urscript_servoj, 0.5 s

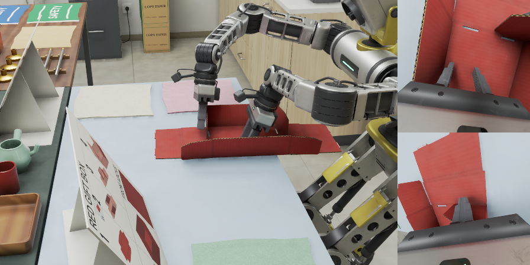R joints 102 24 -104 82 -74 63 -122, 532 -33 32, 15 32 -93, -3 -94 -33, 0. L joints 104 30 -103 120 -105 77 -93, 422 67 18, 38 -3 -92, -9 -100 0, 45. Torso joints 229. Base. Camera 753 1302 739, -14 -87 -48, -99 16 -1
servoj([1.7839, 0.4239, -1.8093, 1.4341, -1.2907, 1.0918, -2.1272]) # right
rq_move(255) # right
servoj([1.8180, 0.5281, -1.8018, 2.0909, -1.8360, 1.3398, -1.6192]) # left
rq_move(152) # left
set_torso([0.229])
set_base([0.000, 0.000, 0.0000])

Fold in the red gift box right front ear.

servoj([1.8247, 0.4976, -1.8256, 1.6664, -1.3507, 1.0565, -1.9598]) # right
servoj([1.8067, 0.5258, -1.8107, 2.0866, -1.8411, 1.3307, -1.6238]) # left
rq_move(151) # left
